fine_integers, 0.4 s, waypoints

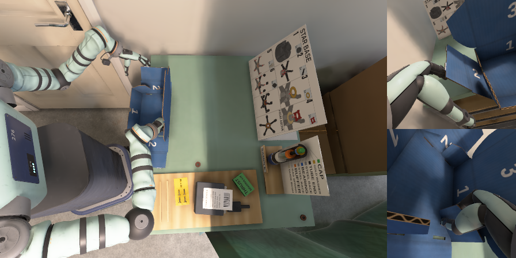R 502 23 16, 15 -14 -98, 76 65 2, 0, tips 17 33 103, 15 43 105, 4 41 103. L 477 293 92, 2 -34 -94, -100 1 -3, 81, tips 13 11 103, 18 -90 104, 3 -90 105. Base. Camera 493 -245 930, 15 24 -96, 94 -33 7
50250,2286,1558,12320,26755,-918,0,1683,3325,10343,1493,4259,10541,403,4090,10333,47697,29288,9203,20342,-20550,3836,8060,1315,1109,10272,1805,-8967,10399,299,-9012,10533,0,0,0

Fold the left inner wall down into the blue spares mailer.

50287,2129,507,12338,26765,-1011,0,1489,4910,9691,1587,2805,9914,409,3919,10242,45737,24725,10985,17828,-23343,4480,8060,1322,1100,10275,1802,-8868,10398,305,-8993,10536,17,4,0
